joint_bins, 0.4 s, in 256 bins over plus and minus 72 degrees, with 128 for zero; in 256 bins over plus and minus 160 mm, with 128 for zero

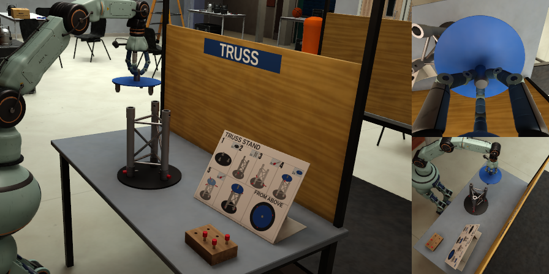R joints -11 34 49 -1 87 -29, 593 116 1122, 1 1 -100, 77 64 1, 19, tips 0 -16 145, 15 9 146, -16 10 146. Torso joints 258. Base. Camera -548 -1309 1484, 70 63 -33, 68 -73 6

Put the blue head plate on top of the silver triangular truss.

129 126 132 129 126 127 44 128 128 128 128 128 128 128 128 128 128 128 128 128
